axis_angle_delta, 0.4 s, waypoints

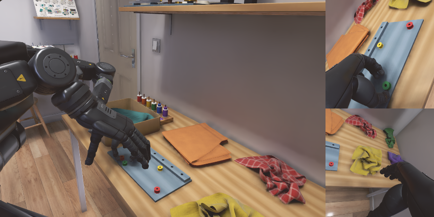R 421 -328 270, 0 0 -100, 100 0 0, 96, tips 15 -12 123, 21 106 124, 4 106 125, -13 107 122, -28 104 102. L 423 3 43, 0 1 -100, -100 9 0, 36, tips 15 -22 125, 24 -73 126, 6 -72 126, -10 -40 66, -21 -39 59. Base. Camera 456 -741 559, 14 91 -38, 99 -14 3

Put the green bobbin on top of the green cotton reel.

right position: 0.0 0.0 0.0; rotation: -0.88 -0.47 -0.01 0.1
left position: 0.1 0.1 -1.5; gripper: 2.6; thumb: 0.0 -0.6 0.0; index: 0.0 0.6 0.0; middle: 0.0 0.5 0.0; little: 0.0 0.0 0.0
base: 0.0 0.0 0.0
